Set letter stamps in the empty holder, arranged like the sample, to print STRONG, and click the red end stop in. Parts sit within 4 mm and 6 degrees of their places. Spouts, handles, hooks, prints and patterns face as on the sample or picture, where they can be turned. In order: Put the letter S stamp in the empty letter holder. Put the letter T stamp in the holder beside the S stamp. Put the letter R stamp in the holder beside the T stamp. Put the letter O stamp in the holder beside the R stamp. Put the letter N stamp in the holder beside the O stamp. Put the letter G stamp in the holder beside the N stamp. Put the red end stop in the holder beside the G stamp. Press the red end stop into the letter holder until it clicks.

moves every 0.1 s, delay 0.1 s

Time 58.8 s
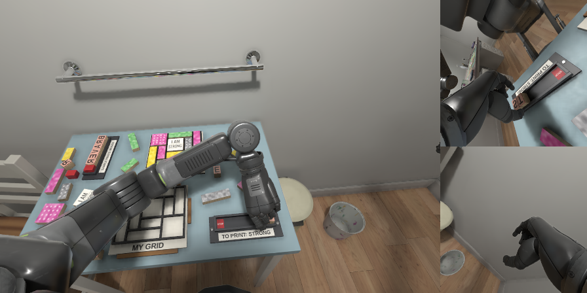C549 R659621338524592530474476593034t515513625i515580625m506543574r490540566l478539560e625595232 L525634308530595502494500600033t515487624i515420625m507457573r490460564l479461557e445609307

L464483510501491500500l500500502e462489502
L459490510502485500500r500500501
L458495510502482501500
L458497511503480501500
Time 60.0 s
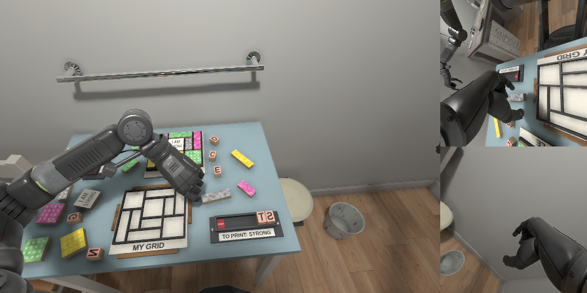C549 R659621338524592531474476593034t515513625i515580625m506543574r490540566l478539560e625595232 L477628323514596526429491570034t515487624i515420625m507456574r490460566l479461559e394596292

L459500512500480501500
L458499513500480501500
L459499512500481501500
L459500512500481500500
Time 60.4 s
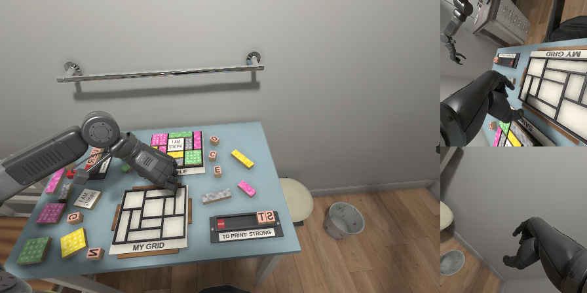C549 R659621338524592531474476593034t515513625i515580625m506543574r490540566l478539560e626595232 L459628329505595529413490547034t515487624i515420625m507456574r490460566l479461559e381584281

L458500512500481499500
L458499512501481499500
L459499512501481499500
L460499513501481498500
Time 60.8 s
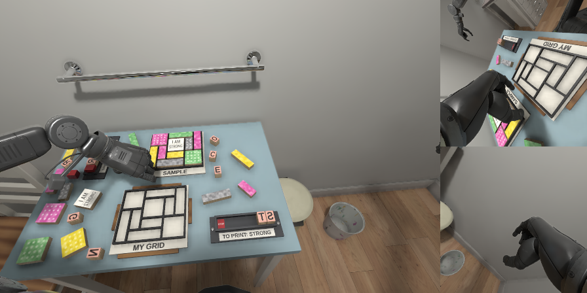C549 R659621338524592531474476593034t515513625i515580625m506543574r490540566l478539560e626595232 L442628334498595530403491522034t515487624i515420625m507456574r490460566l479461559e372563273

L458499514502481498500
L457499514503481497500
L457499513503481497500
L457499512503482497500
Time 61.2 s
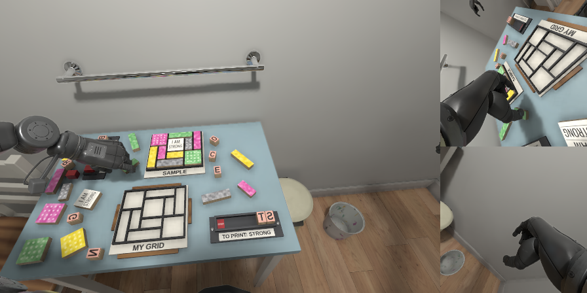C549 R659621338524592530474476593034t515513625i515580625m506543574r490540566l478539560e625595232 L425628340493595531400495495034t515487624i515420625m507456574r490460566l479461559e372539271

L458500512504482497500
L459500512504482497500
L459500512504482497500e495506484
L459499512505483497500e494510482
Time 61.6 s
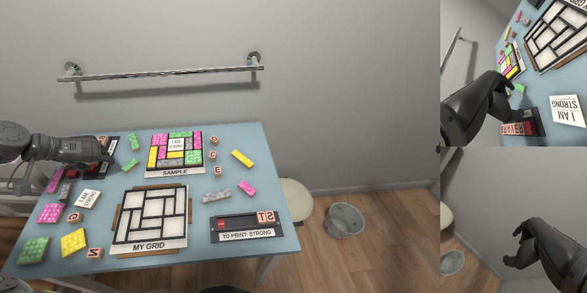C549 R659621338524592531474476593034t515513625i515580625m506543574r490540566l478539560e626595232 L407628345489594533405500469034t515487624i515420625m507456574r490460566l479461559e371537265

L460500512505483497500e495512486
L459500512505483499500e496510487
L460501512506483499500e496512489
L460502512506482500500e497512492
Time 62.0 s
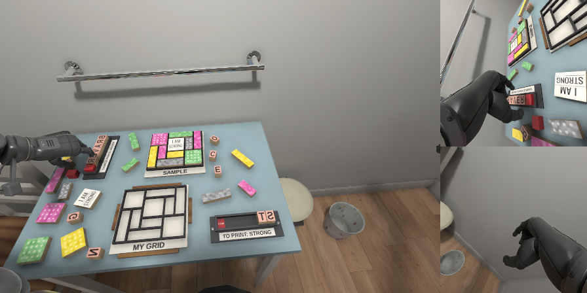C549 R659620338524592531474476593034t515513625i515580625m506543574r490540566l478539560e626595232 L392628350485592536414506450034t515487624i515420625m507456574r490460566l479461559e369541259

L460505512505482500500e497514493
L465509511505482501500e498514497
L472511510505483502500e499511501
L482513505504485503500e500506504
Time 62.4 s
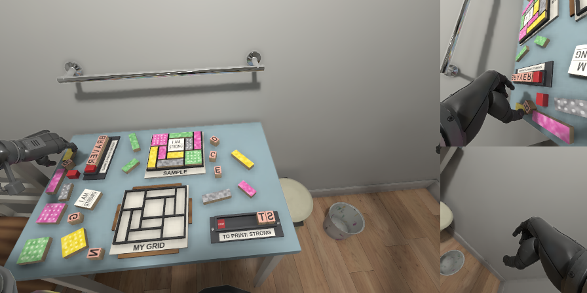C549 R659621338524592531474476593034t515513625i515580625m506543574r490540566l478539560e626595232 L376630355476589539429511430034t515487624i515420625m507456574r490460566l479461559e368547257

L491510503503489503500
L498506501502493501500
hold
hold
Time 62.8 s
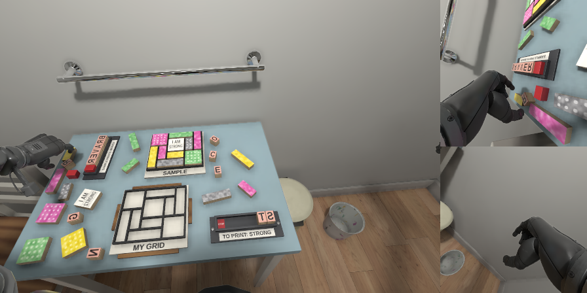C549 R659621338524592530474476593034t515513625i515580625m506543574r490540566l478539560e626595232 L370635357467587538442513420034t515487624i515420625m507456574r490460566l479461559e368548259

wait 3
L501499500
hold
hold
L501503501498499502500t500497500i500503500
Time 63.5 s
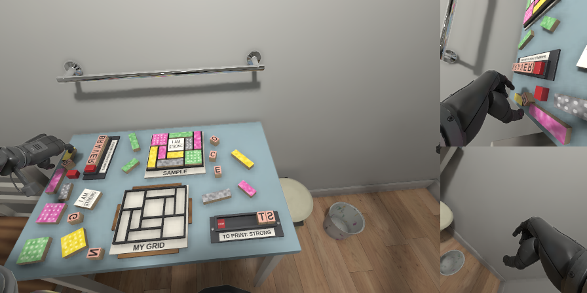C549 R659621338524592530474476593034t515513625i515580625m506543574r490540566l478539560e626595232 L370635357467587538442513420034t515487624i515420625m507456574r490460566l479461559e368548259

L500508502497498503500t500495500i500505500
L501512502496498503500t500495500i500505500
L500510503496498502500t500495500i500504500
L500510502496498502500t500498500i500503500
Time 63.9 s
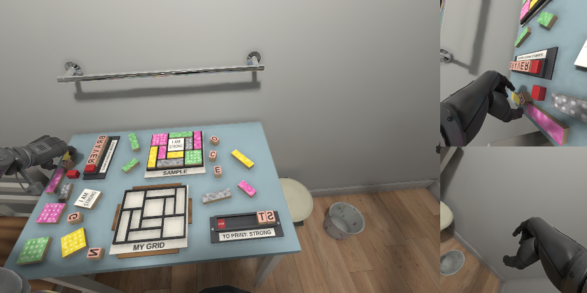C549 R659621338524592530474476593034t515513625i515580625m506543574r490540566l478539560e626595232 L370638357464587534443508418028t515483624i515424625m507456574r490460566l479461559e369546264

L500510502496497503500t500501500i500501500
L500509501496498503500t500498500i500503500
L500507500497498502500t500499500i500501500
L501504500i499500500
